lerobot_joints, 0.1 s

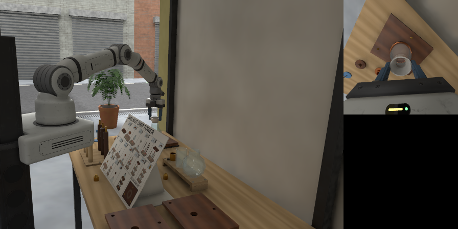R joints -7 70 51 0 58 -8, 779 89 881, 0 -1 -100, 27 -96 1, 57. Torso joints 599. Base. Camera -542 -984 1293, 79 57 -22, 59 -81 3
{"j1.pos": -7.2, "j2.pos": 70.4, "j3.pos": 51.4, "j4.pos": -0.4, "j5.pos": 58.2, "j6.pos": -8.2, "grip.pos": 51, "t1.pos": 599.0, "forward.pos": 0.0, "left.pos": 0.0, "turn_left.pos": 0.0}

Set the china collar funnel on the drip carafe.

{"j1.pos": -7.2, "j2.pos": 70.8, "j3.pos": 51.6, "j4.pos": -0.4, "j5.pos": 57.6, "j6.pos": -8.2, "grip.pos": 45, "t1.pos": 599.1, "forward.pos": -0.1, "left.pos": 0.0, "turn_left.pos": 0.0}
